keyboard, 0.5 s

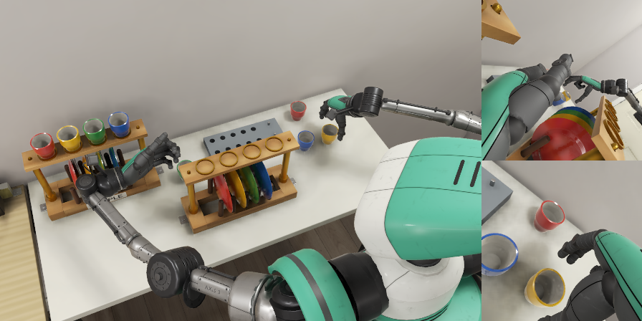R 294 1034 921, 0 100 0, -39 -1 92, 80, tips 15 -1 125, 24 94 126, 7 94 126, -10 40 66, -21 39 60. L -146 930 691, 98 0 -18, -18 0 -98, 0, tips 64 -95 80, 23 -80 105, 5 -84 111, -13 -78 106, -32 -69 91. Base. Camera 1946, 1 80 60, 100 -2 0

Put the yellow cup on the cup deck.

R> a1 f22 x22 thumb 0 12 0 index 0 -11 0 middle 0 -13 0
